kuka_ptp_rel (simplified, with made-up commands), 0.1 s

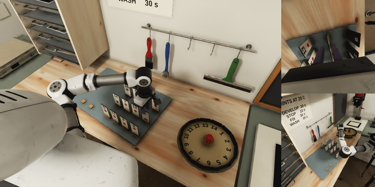R joints -51 99 77 122 76 96 35, 626 -79 132, 0 0 -100, -95 31 0, 26. Torso joints 646. Base. Camera 119 -261 844, 63 25 -74, 31 -95 -5

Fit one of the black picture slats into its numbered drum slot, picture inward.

PTP_REL {A1 -0.08, A2 -0.39, A3 0.80, A4 0.32, A5 0.75, A6 -0.51, A7 -0.06}
